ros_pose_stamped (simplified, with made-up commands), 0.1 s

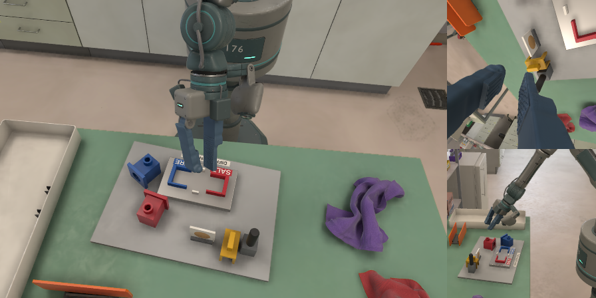R 644 -122 227, 56 0 -83, -47 82 -32, 22. Camera 970 -149 760, -56 9 -83, 6 100 7
pose: {position: {x: 0.6443, y: -0.1219, z: 0.2274}, orientation: {x: -0.283, y: 0.914, z: -0.088, w: 0.277}}
gripper: {position: 0.0223}

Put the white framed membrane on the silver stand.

pose: {position: {x: 0.6583, y: -0.1321, z: 0.2082}, orientation: {x: -0.322, y: 0.897, z: -0.037, w: 0.299}}
